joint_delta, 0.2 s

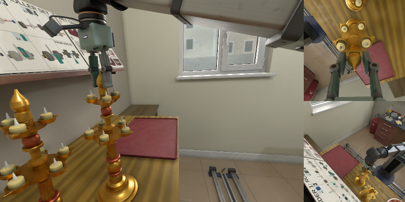R joints 19 109 122 122 0 -109 98, 676 -220 369, 0 0 -100, 89 -45 0, 37. Torso joints 694. Camera 474 121 403, 19 -95 -25, -98 -18 -6

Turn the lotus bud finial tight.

R500500500500500500125500
